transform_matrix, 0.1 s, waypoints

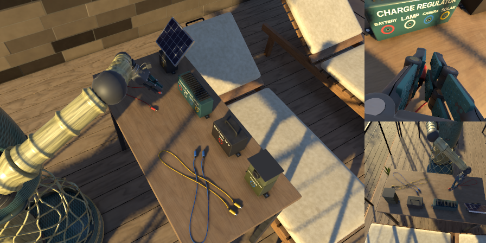R 845 79 127, 53 -46 -71, -65 -76 0, 11. Base. Camera 410 -889 1277, 31 50 -81, 86 -51 1
matrix: 0.541 -0.650 0.534 0.845 -0.458 -0.760 -0.461 0.079 0.705 0.004 -0.709 0.127; gripper: 0.011
base: 0.000 0.000 0.000

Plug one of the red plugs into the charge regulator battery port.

matrix: 0.642 -0.530 0.553 0.851 -0.400 -0.848 -0.348 0.079 0.654 0.002 -0.757 0.132; gripper: 0.000
base: 0.000 0.000 -0.001
